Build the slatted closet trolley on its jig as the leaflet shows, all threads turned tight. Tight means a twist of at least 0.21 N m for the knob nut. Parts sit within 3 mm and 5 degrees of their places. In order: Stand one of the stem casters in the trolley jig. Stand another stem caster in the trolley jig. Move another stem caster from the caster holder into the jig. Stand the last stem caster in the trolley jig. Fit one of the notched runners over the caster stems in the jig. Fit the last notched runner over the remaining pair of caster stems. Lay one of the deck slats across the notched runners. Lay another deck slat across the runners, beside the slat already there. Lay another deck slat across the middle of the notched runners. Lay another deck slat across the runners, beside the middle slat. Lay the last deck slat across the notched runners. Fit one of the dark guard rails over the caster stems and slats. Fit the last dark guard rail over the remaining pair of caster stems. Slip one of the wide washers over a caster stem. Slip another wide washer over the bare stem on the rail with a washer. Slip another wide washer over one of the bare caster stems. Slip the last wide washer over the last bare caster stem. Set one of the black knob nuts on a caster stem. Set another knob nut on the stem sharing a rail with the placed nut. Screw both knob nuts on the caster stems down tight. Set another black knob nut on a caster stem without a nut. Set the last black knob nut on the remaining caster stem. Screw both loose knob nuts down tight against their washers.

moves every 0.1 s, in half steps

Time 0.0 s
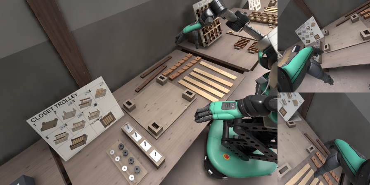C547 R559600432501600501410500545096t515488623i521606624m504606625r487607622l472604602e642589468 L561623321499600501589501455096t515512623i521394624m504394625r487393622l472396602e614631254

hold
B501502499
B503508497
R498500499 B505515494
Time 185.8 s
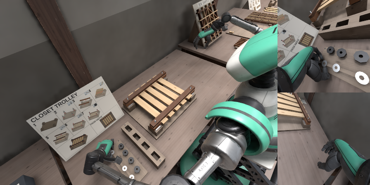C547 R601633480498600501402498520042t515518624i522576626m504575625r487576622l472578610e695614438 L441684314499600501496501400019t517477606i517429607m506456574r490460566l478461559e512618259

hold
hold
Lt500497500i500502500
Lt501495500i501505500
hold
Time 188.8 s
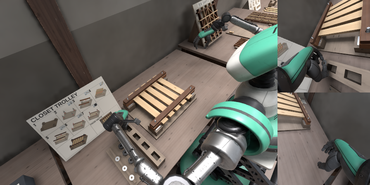C547 R601633480498600501402498520042t515518624i522576626m504575625r487576622l472578610e694614438 L464665350499600500494500400010t518470606i518436608m506456568r490459560l479460554e512617259

L569480601
L568480603501502498500
L568480603e468514555
L568480603502502501500
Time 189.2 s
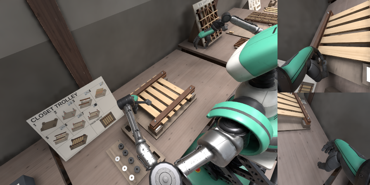C547 R601633480498600501402498520042t515518624i522576626m504575625r487576622l472578610e694614438 L479661372500600500492500400010t518470606i518436608m506456568r490459560l479460554e505621269

L568480603502504501500
L569484601
L569484601
L571484603502502501500
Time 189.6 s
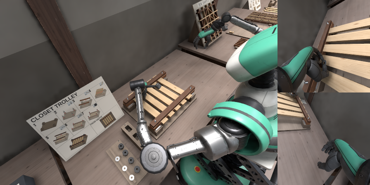C547 R601633480498600501402498520042t515518624i522576626m504575625r487576622l472578610e694614438 L493658395500600501490500400010t518470606i518436608m506456568r490459560l479460554e499624286

L571484603e487502598
L568484603500502500500e493498602
L568484603i501504498e500496606
L571488603502502501500r500500499e507496606
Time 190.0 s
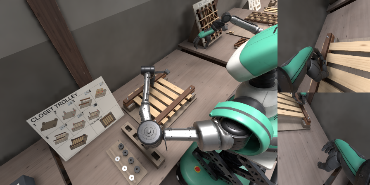C547 R601633480498600501402498520042t515518624i522576626m504575625r487576622l472578610e695614438 L508655417500600500489500401010t518471606i518436608m506456568r490459560l479460554e497624308

L571486603502502501500i501505498m500500499e517492605
L567484600t500498499m500500498r500499498l500499499e526490606
L562484593503502499500e532490597
L556490584m500500498r500499498l500499498e534490585
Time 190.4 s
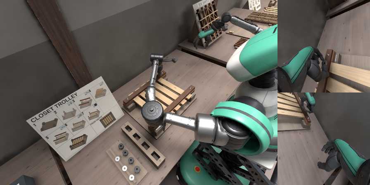C547 R601633480498600501402498520042t515518624i522576626m504575625r487576622l472578610e694614438 L521652438500600500487500401010t518471607i518437608m506456566r490458559l479459553e501622331

L542496566
L528502543502500501500
L513506520
L503504507t500499499
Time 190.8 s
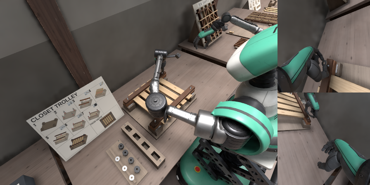C547 R601633480498600501402498520042t515518624i522576626m504575625r487576622l472578610e695613438 L527652446500600500487500401010t518471607i518437608m506456565r490458558l478459552e506621341

Lt500500499i500503498m500500501r500500501l500500501
L498500499l500501502
Lm500500502r500501502
Li500502499
hold
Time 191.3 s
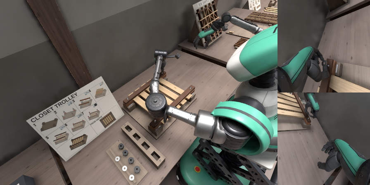C547 R601633480498600501402498520042t515518624i522576626m504575625r487576622l472578610e695613438 L526652446500600501487501401010t518472607i518437607m506456566r490458559l478460554e506621341

hold
L498502499
L495504497
L495506497
L497508498
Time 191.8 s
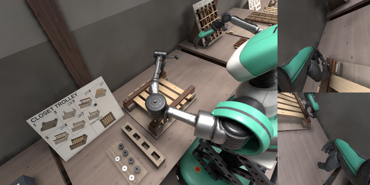C547 R601633480498600501402498520042t515518624i522576626m504575625r487576622l472578610e695613438 L526653446500600501487501401010t518472606i518437607m506456567r490459560l478460554e506622341

L498510499
L501512498
L501510498
L500510500
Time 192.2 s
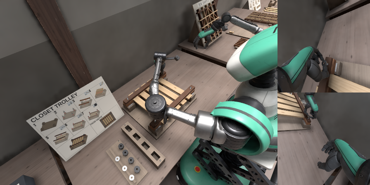C547 R601633480498600501402498520042t515518624i522576626m504575625r487576622l472578610e695613438 L526656446500600501487501401010t518472606i518437607m506456567r490459560l478460554e506623340

L500510500500502500500
L501512498
L501510498
L500510500
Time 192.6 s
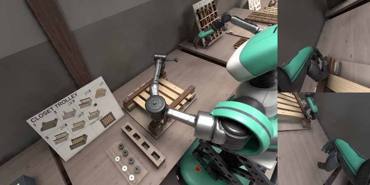C547 R601633480498600501402498520042t515518624i522576626m504575625r487576622l472578610e695613438 L526658446500600501486501401010t518472606i518437607m506456567r490459560l478460554e506624340

L500510500
L500510500
L501510498
hold
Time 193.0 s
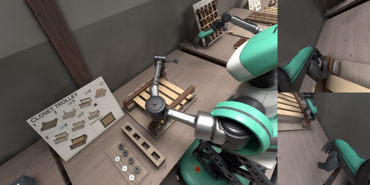C547 R601633480498600501402498520042t515518624i522576626m504575625r487576622l472578610e695613438 L526660446500600501486501401010t518472606i518437607m506456567r490459560l478460554e506625340

hold
L500500500m500500501r500500501l501500501
Li500501500
Lt500501500i500499500m500500499r500500499l500500499
Lm500500499r500500499l499500499
Lt500502500i500498500
Lt500503500i500497500
Lt499504500i499496500
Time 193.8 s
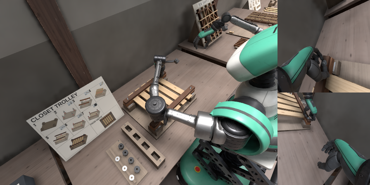C547 R601633480498600501402498520042t515518624i522576626m504575625r487576622l472578610e695613438 L526661446500600501486501401013t518473606i518435607m506456567r490459560l478460554e506625340

Li499494500m500500503r500500502l501500502
Lm500501505r500501505l501500503
Lm500500506l500499503
Lm500500504r500501504l500500502
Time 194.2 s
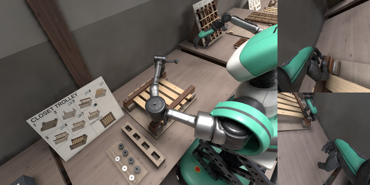C547 R601633480498600501402498520042t515518624i522576626m504575625r487576622l472578610e695613438 L526661446500600501486501401018t517476606i517430607m506457571r490460564l478460556e506625340

Li500499501m500500503l500500502
Ll501502502
Lr500500501l501500501
L500498500l501500501
L498486499l500500501
L499466497500498500500
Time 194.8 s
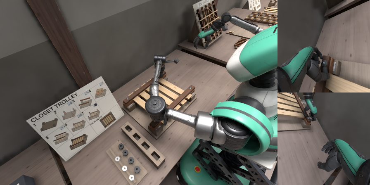C547 R601633480498600501402498520042t515518624i522576626m504575625r487576622l472578610e695613438 L525660446500600501486501401019t517476606i517429608m506457574r490460566l479460559e506625340

L489458477500492500500
L471464444500482500500e472482447
L453482417500472500500e460488416
L443500399500466500500e462496399
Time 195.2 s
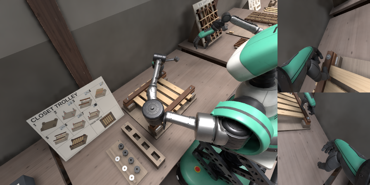C547 R602633480498600501402498520042t515518624i522576626m504575625r487576622l472578610e695614438 L520653436499600501498501400019t517476606i517429608m506457574r490460566l478461560e501621330

L439514389498462499500e468504388
L437514388498462499500e478502383
L438516387498462499500e488502387
L437512388498462499500e498498386
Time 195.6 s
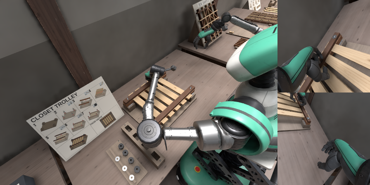C547 R601633480498600501402498520042t515518624i522576626m504575625r487576622l472578610e695614438 L509655415500600502523502403019t517476606i517429608m506457574r490460566l478461560e496622305

L438516387498462499500e507496389
L437514388498462499500
L438516387498462499500
L437514388497462501500
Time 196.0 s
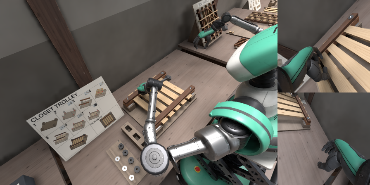C547 R601633480498600501402498520042t515518624i522576626m504575625r487576622l472578610e695614438 L494659388500600502552502414019t517476606i517429608m506457574r490460566l478461560e500621281

L437516388497462501500
L437516388498462499500
L437518388498462499500
L437518388498462499500
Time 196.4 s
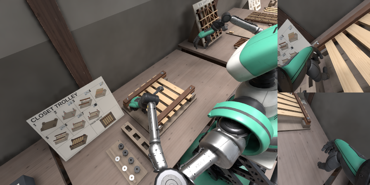C547 R601633480498600501402498520042t515518624i522576626m504575625r487576622l472578610e695614438 L481662364500600502574501432019t517476606i517429608m506457574r490460566l478461560e510617262

L439520389500462500500
L439518389500464500500e555482442
L439518389497464501500e551486452
L439520389497462501500e547490458
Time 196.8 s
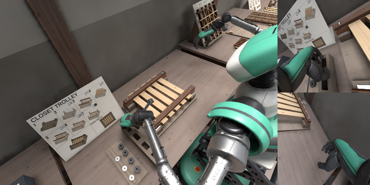C547 R602633480498600501402498520042t515518624i522576626m504575625r487576622l472578610e694614438 L469666340500600501589501455019t517476606i517429608m506457574r490460566l478461560e522613249

L438524391500462500500
L438526391500462500500
L445532395497466501500
L447530406499468502500
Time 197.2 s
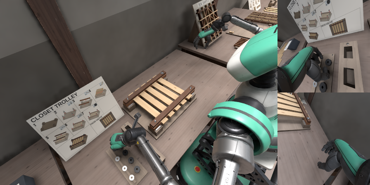C547 R601633480498600501402498520042t515518624i522576626m504575625r487576622l472578610e695613438 L456672317500600501598500481019t517476606i517429608m506457574r490460566l478461560e530610243

L458528427500474500500
L472526447500482500500
L485520472499490502500
L493510489
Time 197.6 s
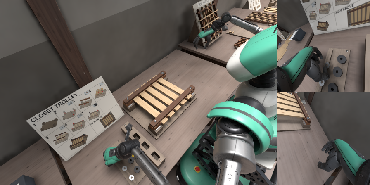C547 R601633480498600501402498520042t515518624i522576626m504575625r487576622l472578610e695613438 L449678305499600501600501495019t517476606i517429608m506457574r490460566l478461560e531609242

L498504499
hold
L502500501
hold
hold
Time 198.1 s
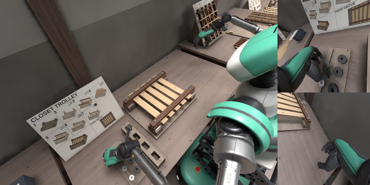C547 R601633480498600501402498520042t515518624i522576626m504575625r487576622l472578610e695613438 L449678305499600501600501495019t517476606i517429608m506457574r490460566l478461560e531609242

L503512499
L506526499
L506528499499498497500
L503524499e497510501
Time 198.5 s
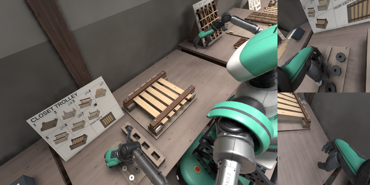C547 R601633480498600501402498520042t515518624i522576626m504575625r487576622l472578610e695613438 L450683305500600501600500495019t517476606i517429608m506457574r490460566l478461560e530610242

L501514498500500500500e496508502
Le500502500
hold
Lt500497500i500503500
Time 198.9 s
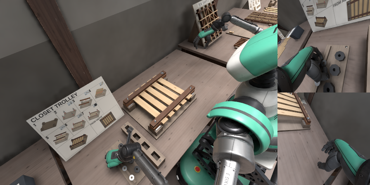C547 R601633480498600501402498520042t515518624i522576626m504575625r487576622l472578610e695614438 L450685304500600501600500496019t517476606i517429608m506457574r490460566l478461560e530611242

Lt500495500i500505500
Li500505500
Li501505500
Li501505500
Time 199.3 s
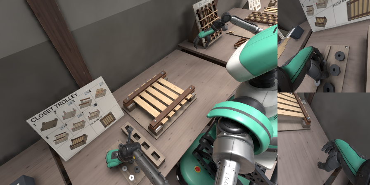C547 R601633480498600501402498520042t515518624i522576626m504575625r487576622l472578610e695614438 L450684304500600501600500496012t517472606i517434608m506457574r490460566l478461560e530611242

Lt500499500i501505500
Lt500502500i500501499
Lt500499499i500502498m500500499r500499499l501500499
Lt500498499i500503498m500500497r500500497l501500497
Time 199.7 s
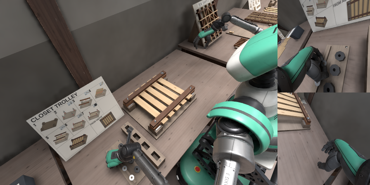C547 R601633480498600501402498520042t515518624i522576626m504575625r487576622l472578610e695614438 L450684304500600501600500496011t517473606i518436608m506457574r490460566l479461560e530611242

Lt501496499i501504499
Lm500500497r500500497
Li501505498m500500497r500500497l500500498
Lt500497499m500500497r500500497l500500498
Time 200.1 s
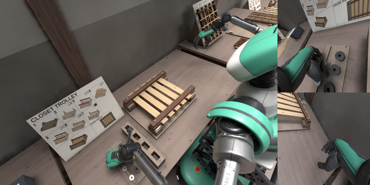C547 R601633480498600501402498520042t515518624i522576626m504575625r487576622l472578610e695614438 L450684304500600501600500496009t518471606i518437608m507456570r490460562l479461556e530611242

Lm500500497r500500497l500500498
Lm500500497r500499497l500499498
L501498503
L501480503m500500497l500499498
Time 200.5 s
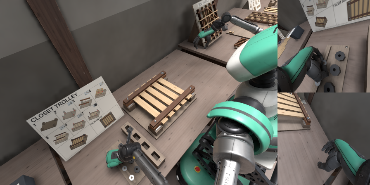C547 R601633480498600501402498520042t515518624i522576626m504575625r487576622l472578610e695614438 L450684304500600501600500496009t518470606i518437608m507456567r491459559l479460554e530611242

L502460508500502500500
L505448529500506500500m500499498r499499499l500499499
L509446557500512500500t499499499i500504499m500499500
L513452588500518500500i500503499m500500502r499499501l500500501
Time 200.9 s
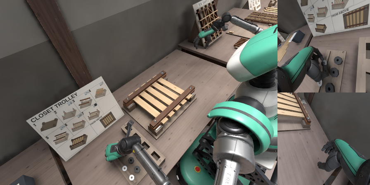C547 R602632480498600501402498520042t515518624i522576626m504575625r487576622l472578610e695614438 L451675311500600501600500491009t518471607i518437608m507456564r490459558l478459552e529610243

L516460607500522500500
L519464613500524500500m500500502r500500502l501501502
L521464614500524500500m500500502
L520464616500524500500
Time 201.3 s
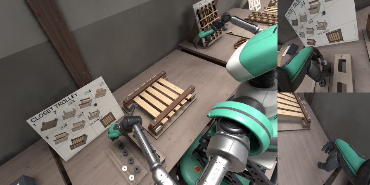C547 R601633480498600501402498520042t515518624i522576626m504575625r487576622l472578610e695614438 L454667331500600501597500476009t517471607i518437608m507456567r490458560l478459554e518614251

L518466615500524500500
L519466613503524499500
L519464613502526501500
L519464613500526500500e453510584
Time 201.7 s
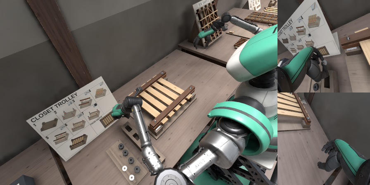C547 R601633480498600501402498520042t515518624i522576626m504575625r487576622l472578610e695614438 L458660356500600501591500459009t517471607i518437608m507456568r490459560l479460554e507618266

L519466613500524500500
L517466605502522501500
L516472592502518501500
L513482569502514501500
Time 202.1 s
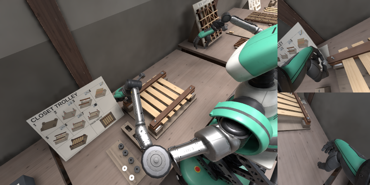C547 R601633480498600501402498520042t515518624i522576626m504575625r487576622l472578610e694614438 L462652381500600501582500443009t517471607i518437608m507456568r490459560l479460554e499619284

L510494549502510501500
L504500524502506501500
L500502507
L500502500
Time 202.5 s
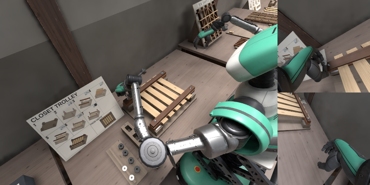C547 R601633480498600501402498520042t515518624i522576626m504575625r487576622l472578610e694614438 L463652388500600501579501439009t517471607i518437608m507456568r490459560l479460554e498620289

L501502498
hold
hold
hold
L500502500
